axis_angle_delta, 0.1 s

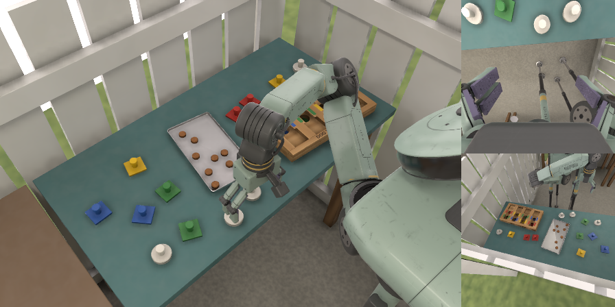R 420 184 218, 0 0 -100, 0 -100 0, 120. Base. Camera 58 525 996, 50 -38 -78, -61 -80 0

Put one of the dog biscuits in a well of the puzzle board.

position: 0.0 -0.1 0.0; rotation: 0.68 0.73 -0.03 0.1
base: 4.5 -2.5 0.0
